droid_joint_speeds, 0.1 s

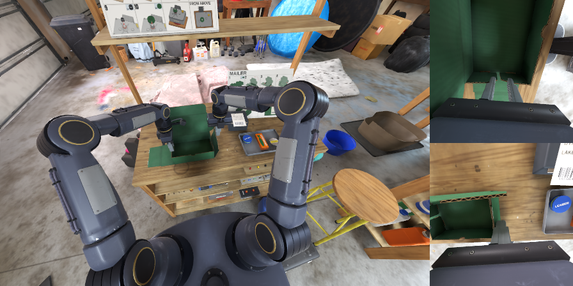R joints -5 41 11 80 -26 65 26, 541 -132 1003, 0 6 -100, -1 -100 -6, 0. L joints 1 52 20 76 -36 70 -58, 540 118 949, -11 0 -99, -99 0 11, 26. Torso joints 555. Base. Head -12 52. Camera 46 -16 1562, 61 -12 -79, -20 -98 0

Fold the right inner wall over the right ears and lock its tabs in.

[-0.06, 0.01, -0.01, 0.01, -0.06, 0.00, 0.08, 1.00, 0.00, 0.00, 0.00, 0.00, 0.00, -0.01, 0.00, 0.76, 0.002, 0.000, 0.000, 0.00, 0.00, 0.00]
